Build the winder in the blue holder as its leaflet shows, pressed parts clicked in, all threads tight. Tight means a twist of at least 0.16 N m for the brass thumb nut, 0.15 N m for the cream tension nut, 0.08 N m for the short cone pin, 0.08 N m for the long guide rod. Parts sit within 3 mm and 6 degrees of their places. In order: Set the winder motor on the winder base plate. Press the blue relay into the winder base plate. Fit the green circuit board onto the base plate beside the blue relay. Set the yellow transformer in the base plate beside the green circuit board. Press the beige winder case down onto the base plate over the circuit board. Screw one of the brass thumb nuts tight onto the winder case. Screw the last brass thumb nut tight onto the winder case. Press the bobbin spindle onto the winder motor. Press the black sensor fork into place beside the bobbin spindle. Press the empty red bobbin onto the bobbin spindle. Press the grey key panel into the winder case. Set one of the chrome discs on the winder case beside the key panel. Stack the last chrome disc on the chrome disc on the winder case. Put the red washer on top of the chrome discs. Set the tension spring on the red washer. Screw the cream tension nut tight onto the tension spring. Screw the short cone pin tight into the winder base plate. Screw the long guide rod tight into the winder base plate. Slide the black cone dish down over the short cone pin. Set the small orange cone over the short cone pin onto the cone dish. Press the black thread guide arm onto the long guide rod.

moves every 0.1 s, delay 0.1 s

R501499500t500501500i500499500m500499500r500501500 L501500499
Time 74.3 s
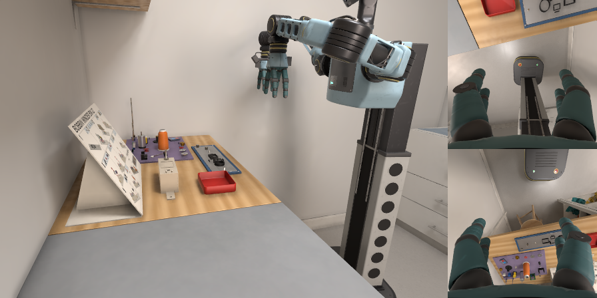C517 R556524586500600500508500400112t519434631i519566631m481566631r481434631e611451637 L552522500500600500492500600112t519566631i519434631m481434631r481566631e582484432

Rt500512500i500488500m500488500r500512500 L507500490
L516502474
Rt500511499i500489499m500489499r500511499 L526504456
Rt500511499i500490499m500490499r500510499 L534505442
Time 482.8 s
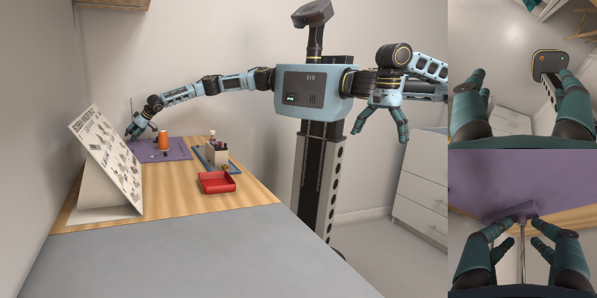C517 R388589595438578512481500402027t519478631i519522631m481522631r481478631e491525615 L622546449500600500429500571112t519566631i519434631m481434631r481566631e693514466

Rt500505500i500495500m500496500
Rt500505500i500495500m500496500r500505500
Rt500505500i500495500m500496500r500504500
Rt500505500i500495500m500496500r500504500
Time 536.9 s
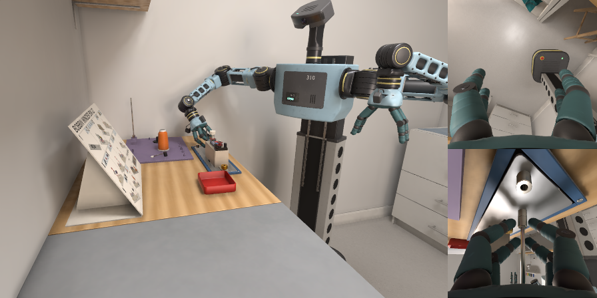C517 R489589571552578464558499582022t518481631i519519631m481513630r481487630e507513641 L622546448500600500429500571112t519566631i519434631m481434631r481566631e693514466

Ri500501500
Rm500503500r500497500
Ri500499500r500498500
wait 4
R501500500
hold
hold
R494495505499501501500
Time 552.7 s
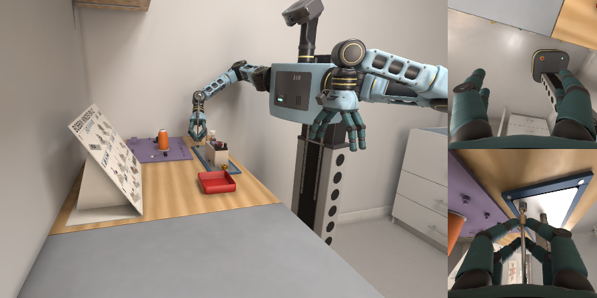C517 R475585579502578437600500504008t518488630i519512631m481505630r481495630e531506649 L582546429500600500449500586112t519566631i519434631m481434631r481566631e655514428

R501501500
R501502501
hold
hold
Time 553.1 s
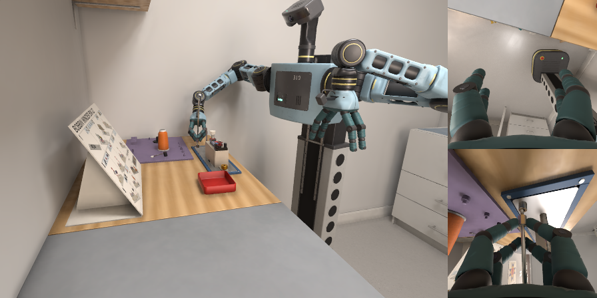C517 R475586579502578437600501504008t518488630i519512631m481505630r481495630e531506649 L582546429500600500449500586112t519566631i519434631m481434631r481566631e655514428

hold
hold
R500501500
R500499500
R501497500
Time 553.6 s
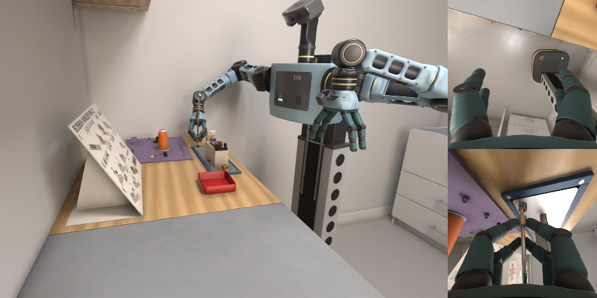C517 R475586579502578438600501504008t518488630i519512631m481505630r481495630e531506649 L582547429500600500449500586112t519566631i519434631m481434631r481566631e655514428

R501495500
R501495500
hold
hold
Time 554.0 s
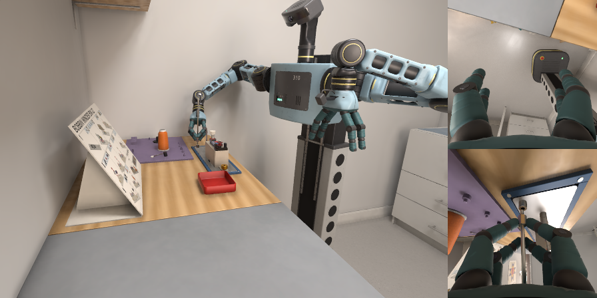C517 R475584579502578437600500503008t518488630i519512631m481505630r481495630e531506649 L582546429500600500449500586112t519566631i519434631m481434631r481566631e655514428

hold
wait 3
R501500501
R501501501499500499500
R501502501
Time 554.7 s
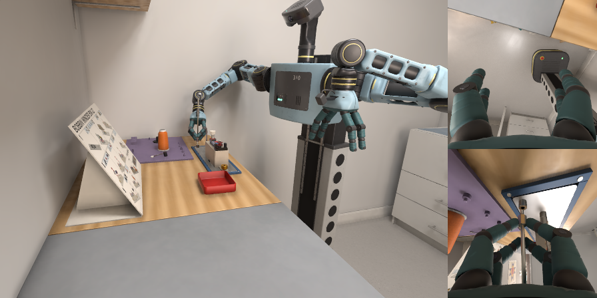C517 R475584579502578437600500504008t518488630i519512631m481505630r481495630e531506649 L582546429500600500449500586112t519566631i519434631m481434631r481566631e655514428

R501502501
R501502501
R501502501
R501501500
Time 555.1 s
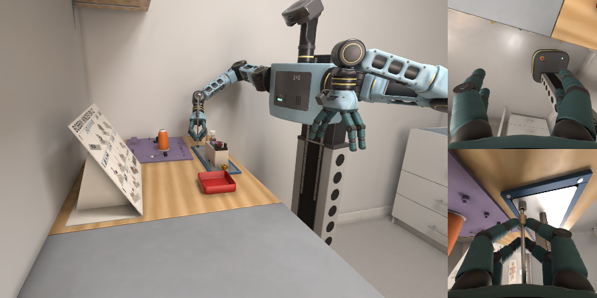C517 R475585579503577437600500504008t518488630i519512631m481505630r481495630e531506649 L582546429500600500449500586112t519566631i519434631m481434631r481566631e655514428

R501501499
hold
R501501498
R501501499
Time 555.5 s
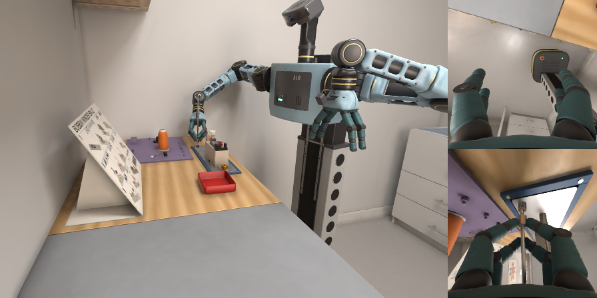C517 R475585579503577437600500504008t518488630i519512631m481505630r481495630e531506649 L582546429500600500449500586112t519566631i519434631m481434631r481566631e655514428

R501501500
R501500501
R501501501
hold
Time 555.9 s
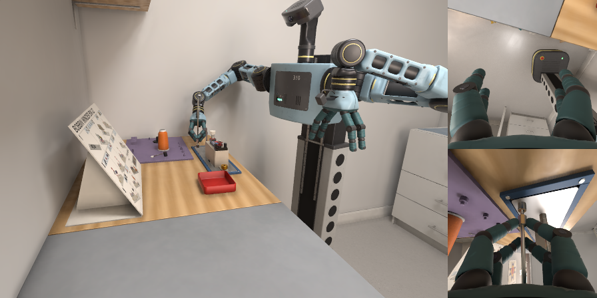C517 R475586578503577437600499504008t518488630i519512631m481505630r481495630e531506649 L582546429500600500449500586112t519566631i519434631m481434631r481566631e655514428

hold
hold
hold
R501501501501499501500
R501503501
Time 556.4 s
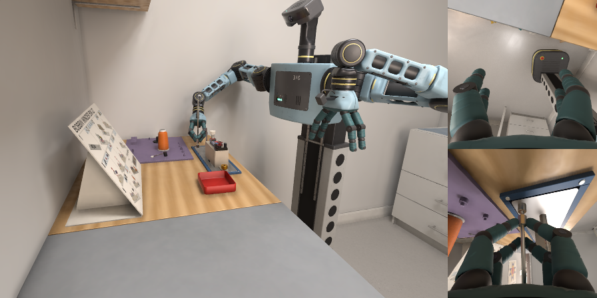C517 R475586578503577437600499504008t518488630i519512631m481505630r481495630e530506649 L582546429500600500449500586112t519566631i519434631m481434631r481566631e655514428

R501504501
hold
R501502500
hold
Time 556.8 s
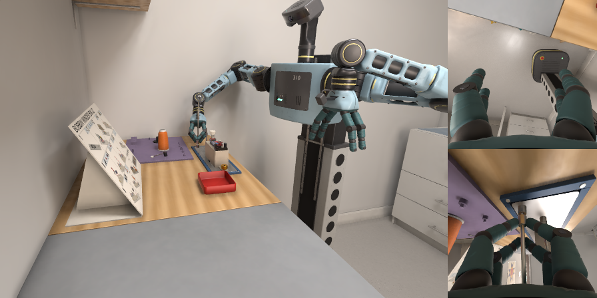C517 R475588579503578437600500504008t518488630i519512631m481505630r481495630e530507649 L582546429500600500449500586112t519566631i519434631m481434631r481566631e655514428

hold
Rt500514494i500476487m500478487r500522487
Rt500505498i500491496m500492496r500508496
Rt500499500i500501500m500501500r500499500
Rt500497500i500503500m500503500r500497500
Rt500496500i500505500m500505500r500495500
Rt500490500i500510500m500513500r500487500
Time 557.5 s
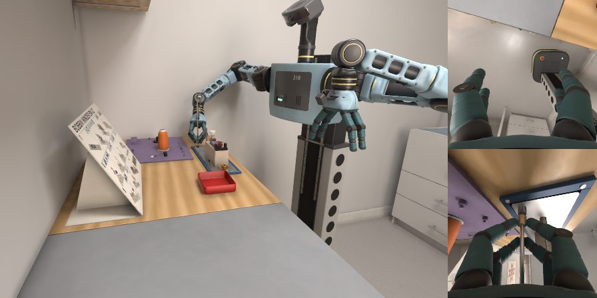C517 R475588579503578437600500504012t519486631i519514631m481507631r481493631e530507649 L582546429500600500449500586112t519566631i519434631m481434631r481566631e655514428

Rt500492500i500507500
Rt500497500i500503500
Rm500505500r500495500
hold
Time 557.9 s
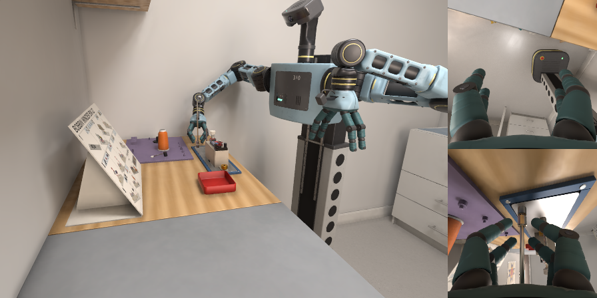C517 R475588579503578437600500504028t519477631i519522631m481519631r481481631e530507649 L582546429500600500449500586112t519566631i519434631m481434631r481566631e655514428

hold
R500483500
R500466500e513496504
R500452500
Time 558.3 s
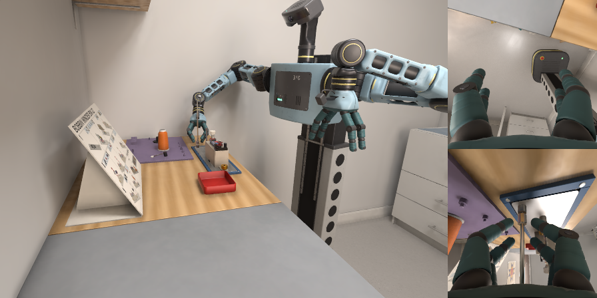C517 R475586578503578437600500504026t519479631i519521631m481521631r481479631e530506649 L582546429500600500449500586112t519566631i519434631m481434631r481566631e655514428

R501448500
R502448500
R501448500
R501448500
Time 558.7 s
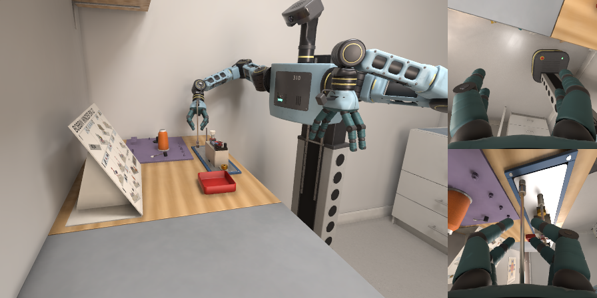C517 R475569579502578438600501504026t519479631i519521631m481521631r481479631e536504650 L582546429500600500449500586112t519566631i519434631m481434631r481566631e655514428

R501450500501497500500t500504500i500496500m500496500r500505500
R502464498508487501500
R503481496517476503500t500504500i500496500m500496500r500505500
R504495495524467506500i500495499m500495499r500505499e458514488
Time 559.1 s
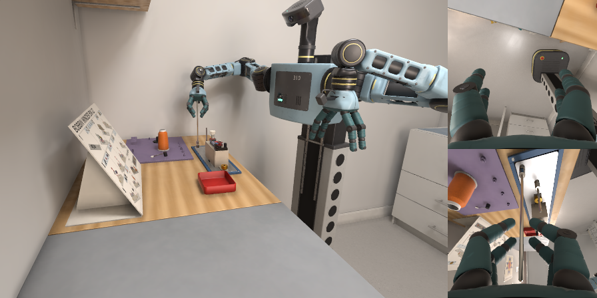C517 R476555579506581442599501511020t519482631i519518631m481518631r481483631e539502651 L582546429500600500449500586112t519566631i519434631m481434631r481566631e655514428

R504501495527463510500t500511496i500483493m500482493r500518493
R505503497527462513500t500503499i500495498m500494498r500506498
R506503498526462516500t500509497i500487495m500487495r500514494
R507503499524462519500t500495503i500508504m500508504r500491504
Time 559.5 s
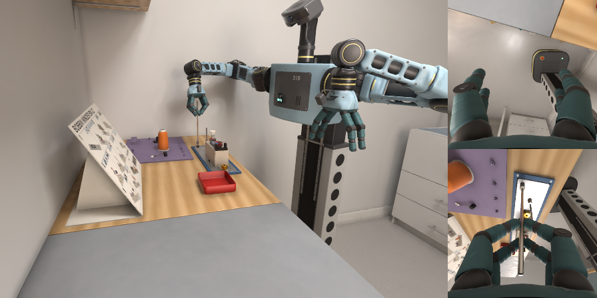C517 R477555578515594468589501545004t519489629i519509628m481508628r481493628e525506647 L582546429500600500449500586112t519566631i519434631m481434631r481566631e655515428

R508503501521460520500i500509504r500491503
R507502504514450517500t500494502i500511504m500508503r500491503
R506501508507439510500t500498500i500504501
R504500511502430504500i500500499
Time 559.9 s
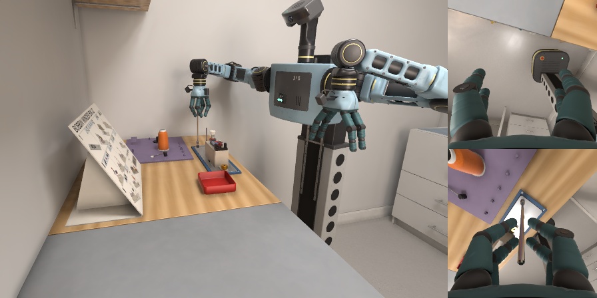C517 R479556579501600499552500585017t519484631i519517632m481514631r481486631e519509644 L582547429500600500449500586112t519566631i519434631m481434631r481566631e655515428

R502500512500426501500i500498499
R500500512500425500500
R497500512500425500500e507498503
R495499511500425500500e505500502
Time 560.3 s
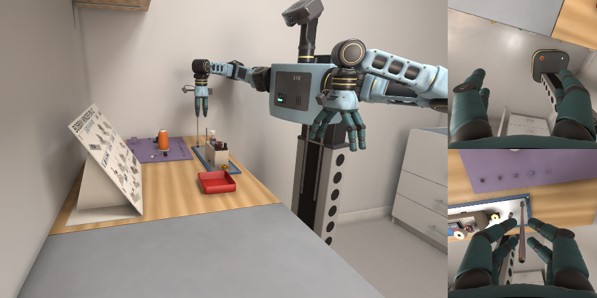C517 R479556582500600500473500596016t519484631i519516631m481516631r481485631e522507645 L582546429500600500449500586112t519566631i519434631m481434631r481566631e655515428

R493499509500424500500e502502501
R491499507500424500500
R490500505500424500500
R489500503500425500500
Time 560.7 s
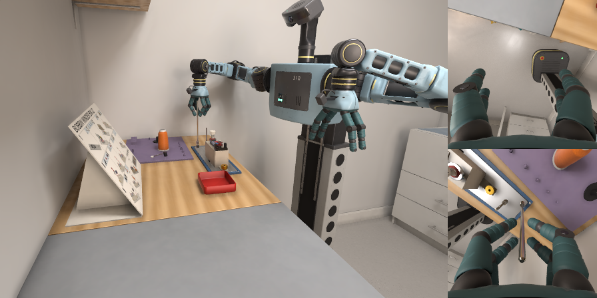C517 R477556585500600500415500552015t519484631i519516631m481516631r481485631e523507646 L582546429500600500449500586112t519566631i519434631m481434631r481566631e655515428

R490500501500429500500
R493499499500449501500
R497499499500471501500
hold
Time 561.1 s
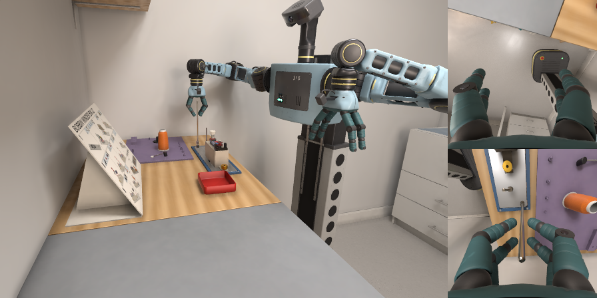C517 R474556586500600500404500472015t519484631i519516631m481516631r481485631e522508645 L582546429500600500449500586112t519566631i519434631m481434631r481566631e655514428

hold
R501500501
hold
Rt500505500i500496500m500495500r500505500
hold
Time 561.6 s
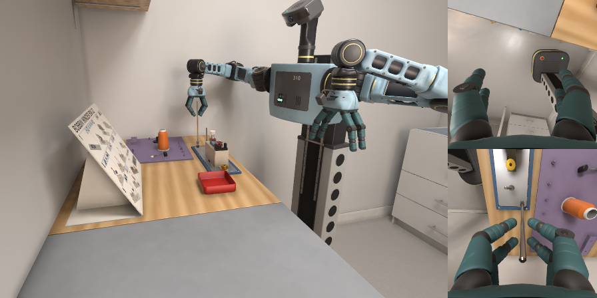C517 R474556586500600500406500467015t519484631i519516631m481516631r481485631e521508645 L582546429500600500449500586112t519566631i519434631m481434631r481566631e655514428

Ri500496500m500495500r500505500
Rt500505500i500496500m500495500r500505500
Rt500505500i500496500m500495500r500505500
Rt500505500i500496500m500495500r500505500
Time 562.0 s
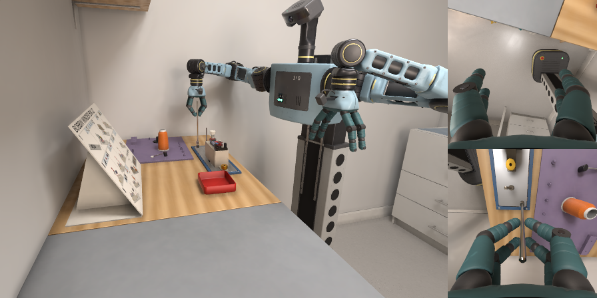C517 R474556586500600500406500467004t519490631i519511631m481509631r481491631e521508645 L582546429500600500449500586112t519566631i519434631m481434631r481566631e655514428

Rt500501499i500499499m500499499r500501499
Rt500505498i500493497m500494497r500506497
Rt500508496i500487494m500488494r500512494
Rt500511495i500484493m500485493r500514493
Ri500485493m500486493
Ri500485493m500486493r500514493
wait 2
R504499500500524500500
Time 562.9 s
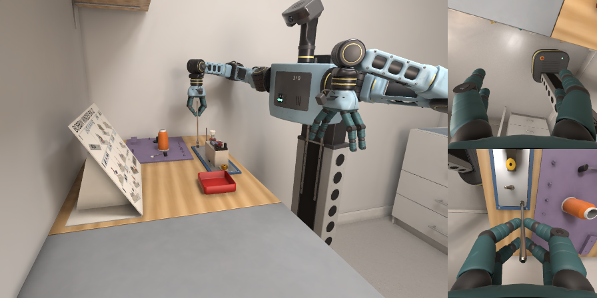C517 R474556586500600500406500467001t518492631i519509630m481506630r481494630e521508645 L582546429500600500449500586112t519566631i519434631m481434631r481566631e655514428

R508499501500548499500
R511499500500567500500
R512499498500574500500e504499502
R511499496500575500500e502501501
